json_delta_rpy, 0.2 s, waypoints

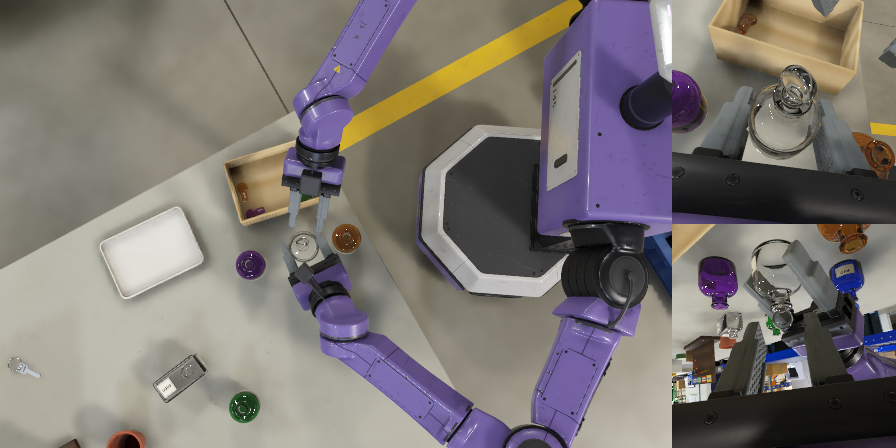R 536 178 140, 9 73 -68, -99 11 -1, 36. L 545 214 60, 41 -71 -57, -86 -50 0, 54. Camera 470 323 1265, 1 -12 -99, -100 -8 -1

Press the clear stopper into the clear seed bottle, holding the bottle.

{"right": {"position": {"x": -8.7, "y": -7.5, "z": 2.7}, "rotation": {"roll": -2.8, "pitch": -13.9, "yaw": 10.9}}, "left": {"position": {"x": 0.6, "y": 32.5, "z": 17.1}, "rotation": {"roll": 1.5, "pitch": 1.0, "yaw": 8.0}, "grip": 0.47}}
